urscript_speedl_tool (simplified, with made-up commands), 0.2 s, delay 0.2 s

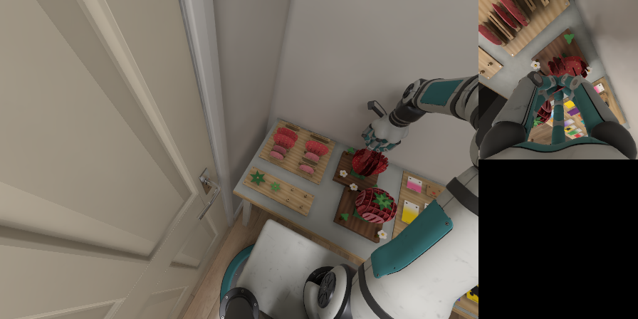R 494 624 421, 6 100 6, 87 -2 -49, 9, tips 0 -11 145, 9 -2 147, 7 11 147, -7 11 147, -10 -3 147. Base. Camera 831, 0 87 50, 100 0 0

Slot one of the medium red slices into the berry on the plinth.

speedl(in_tool([0.021, -0.002, 0.045, 0.03, -0.21, 0.00]), a=5)
rq_move(255)
set_thumb([0.000, 0.000, 0.000])
set_index([0.000, 0.000, 0.000])
set_middle([0.000, 0.000, 0.000])
set_ring([0.000, 0.000, 0.000])
set_little([0.000, 0.000, 0.000])
set_base([0.000, 0.000, 0.00])
